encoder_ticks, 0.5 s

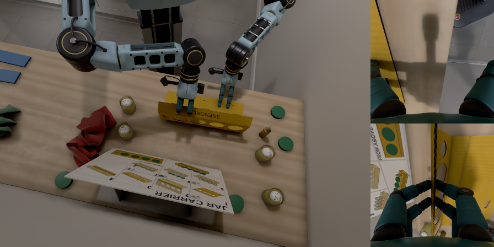R joints 74 18 -92 102 -131 95 109, 472 -34 979, 40 -18 -90, -82 37 -44, 0, tips 19 -6 125, 19 7 128, -19 6 127, -19 -6 126. L joints 20 53 -55 120 43 -81 31, 351 193 848, 8 -4 -100, -90 42 -9, 112, tips 19 95 113, 19 -94 113, -19 -95 113, -19 90 116. Torso joints 791. Base. Camera 780 -145 1648, -36 14 -92, 27 96 4
2889,2250,1002,3206,557,3130,3287,0,19,-6,125,19,7,128,-19,6,127,-19,-6,126,2272,2650,1423,3412,2533,1128,2406,112,19,95,113,19,-94,113,-19,-95,113,-19,90,116,791,0,0,2048

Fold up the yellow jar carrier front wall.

2959,2064,821,3294,531,3250,3587,0,19,0,122,19,-11,118,-19,-17,111,-19,13,115,2293,2615,1410,3359,2558,1084,2384,112,19,95,113,19,-87,118,-19,-87,118,-19,94,112,791,0,0,2048
